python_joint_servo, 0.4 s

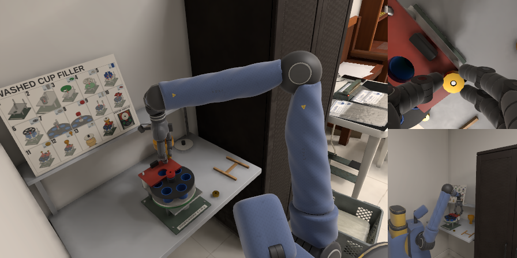R joints 163 12 -139 101 -52 64 -154, 656 -59 172, 0 0 -100, 80 -60 0, 21, tips 0 -23 177, 15 18 179, -15 22 179. Torso joints 227. Base. Camera -143 290 838, 71 -45 -54, -58 -81 -10
arm.servo_j([2.846, 0.202, -2.420, 1.755, -0.914, 1.125, -2.683])
arm.gripper.move(0.021)
arm.move_thumb(0.000, -0.023, 0.177)
arm.move_index(0.015, 0.018, 0.179)
arm.move_middle(-0.015, 0.022, 0.179)
torso.move(0.227)
base.move(0.000, 0.000, 0.000)

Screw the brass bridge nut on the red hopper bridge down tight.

arm.servo_j([2.772, 0.252, -2.298, 1.728, -1.127, 1.077, -1.997])
arm.gripper.move(0.001)
arm.move_thumb(0.000, -0.002, 0.168)
arm.move_index(0.015, 0.004, 0.173)
arm.move_middle(-0.015, 0.004, 0.172)
